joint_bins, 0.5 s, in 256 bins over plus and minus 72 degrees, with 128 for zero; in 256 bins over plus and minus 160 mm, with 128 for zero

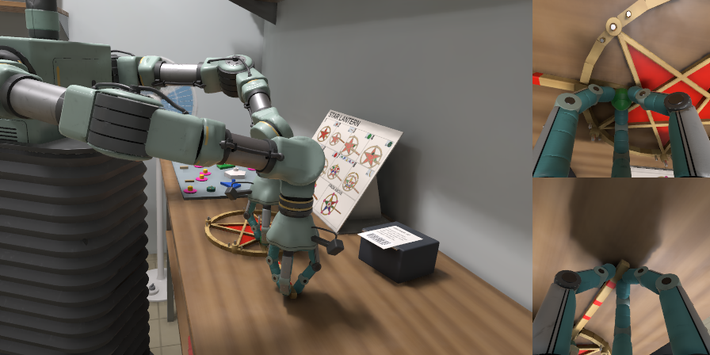R joints 86 20 -102 57 -113 91 -17, 633 -173 16, 0 0 -100, -89 -46 0, 7, tips 0 -16 146, 6 7 143, -6 6 143. L joints 96 6 -118 74 -98 77 -160, 552 10 24, 1 0 -100, -93 38 0, 18, tips 0 17 145, 14 -9 145, -15 -9 145. Torso joints 324. Base. Camera 698 -838 418, -17 94 -28, 98 19 6

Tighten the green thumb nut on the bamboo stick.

128 128 128 128 128 128 128 0 128 128 128 128 128 128 128 128 128 129 128 128 128 128 129 128 39 128 139 133 141 119 135 113 121 136 128 128 128 128
